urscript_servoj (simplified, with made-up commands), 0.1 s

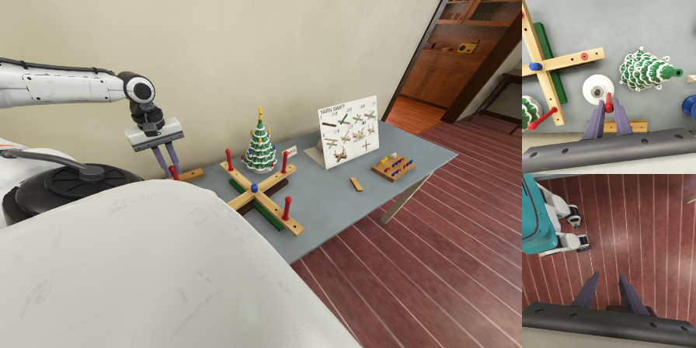R joints 102 71 -66 127 -63 115 -4, 300 -300 364, 0 0 -100, 92 -40 0, 47. L joints 62 132 -76 117 103 -75 75, 160 578 218, -1 1 -100, -100 2 1, 20. Torso joints 391. Base. Head 52 43. Camera 122 65 605, 45 57 -68, 78 -62 0
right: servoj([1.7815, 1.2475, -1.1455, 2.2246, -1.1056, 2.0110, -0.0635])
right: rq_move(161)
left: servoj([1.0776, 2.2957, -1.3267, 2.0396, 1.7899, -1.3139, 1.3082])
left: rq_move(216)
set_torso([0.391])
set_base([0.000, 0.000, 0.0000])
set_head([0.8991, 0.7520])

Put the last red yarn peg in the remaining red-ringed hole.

right: servoj([1.7801, 1.2493, -1.1458, 2.2246, -1.1064, 2.0094, -0.0654])
left: servoj([1.0614, 2.2467, -1.2274, 2.1540, 1.7987, -1.3533, 1.5027])
left: rq_move(255)
